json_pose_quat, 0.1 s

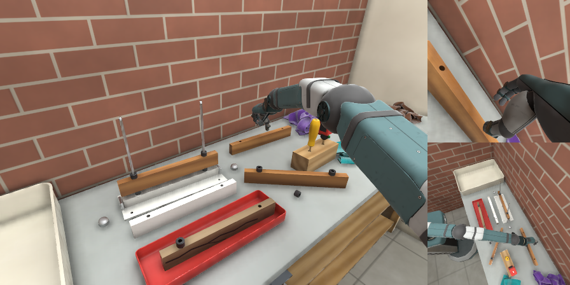R 845 -308 100, 20 -40 -90, 98 4 20, 46, tips 15 17 124, 24 77 125, 6 77 125. Base. Camera 105 299 527, 79 -39 -48, -46 -89 -3
{"arm": {"position": [0.845, -0.308, 0.100], "rotation": [0.217, 0.687, 0.689, -0.072], "gripper": 0.046, "thumb": [0.015, 0.017, 0.124], "index": [0.024, 0.077, 0.125], "middle": [0.006, 0.077, 0.125]}, "base": [0.000, 0.000, 0.000]}

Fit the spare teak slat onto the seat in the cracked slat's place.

{"arm": {"position": [0.846, -0.307, 0.092], "rotation": [0.220, 0.688, 0.688, -0.069], "thumb": [0.015, 0.016, 0.124], "index": [0.025, 0.077, 0.125]}}
